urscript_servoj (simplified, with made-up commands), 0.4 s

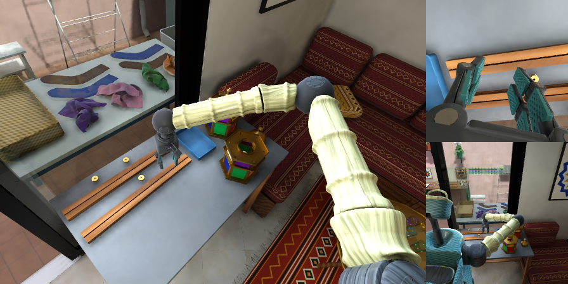R joints 96 43 66 100 -89 -70 -108, 754 -206 133, -1 -1 -100, 28 96 -1, 49. Torso joints 761. Base. Camera 278 83 948, 42 -48 -77, -63 -76 13
servoj([1.6671, 0.7540, 1.1530, 1.7404, -1.5534, -1.2264, -1.8876])
rq_move(143)
set_torso([0.761])
set_base([0.000, 0.000, 0.0000])

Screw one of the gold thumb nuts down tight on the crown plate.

servoj([1.6061, 0.6035, 1.1635, 1.6123, -1.5599, -1.1873, -2.1271])
rq_move(163)
set_torso([0.759])
set_base([0.000, 0.000, -0.0004])
